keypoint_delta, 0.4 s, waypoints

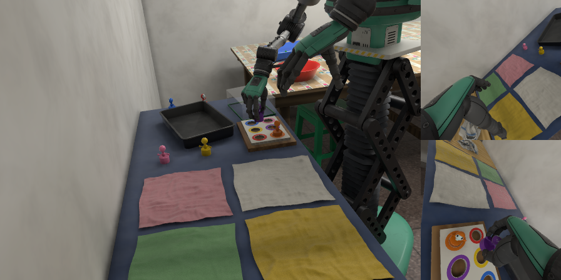R 117 509 1197, -1 100 1, -61 0 -80, 27, tips 15 25 124, 24 67 125, 6 67 125, -10 43 55, -22 42 50. L 186 258 734, 0 100 1, 100 0 -6, 96, tips 15 12 123, 21 -106 124, 4 -106 125, -13 -107 122, -28 -104 102. Base. Camera 608, -5 44 90, 99 11 0

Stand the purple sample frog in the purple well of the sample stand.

R547513532494500487506500515t501514497i499494499m500492497r500499500l500500500 L500500500
